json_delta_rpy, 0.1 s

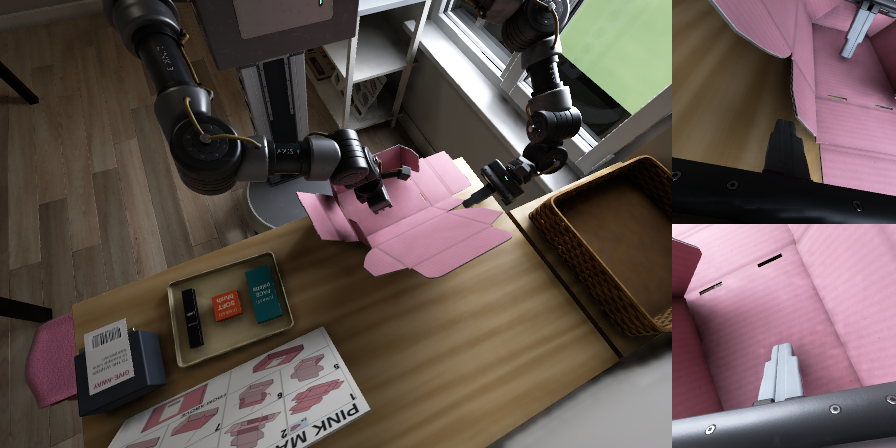R 490 110 18, 8 47 -88, 99 -15 0, 0. L 586 311 25, 1 -84 -54, -100 -1 0, 0. Base. Camera 796 -209 720, -38 22 -90, 42 91 4

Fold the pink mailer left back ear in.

{"left": {"position": {"x": -12.5, "y": -2.4, "z": 3.9}, "rotation": {"roll": 0.9, "pitch": -0.1, "yaw": 0.7}}}
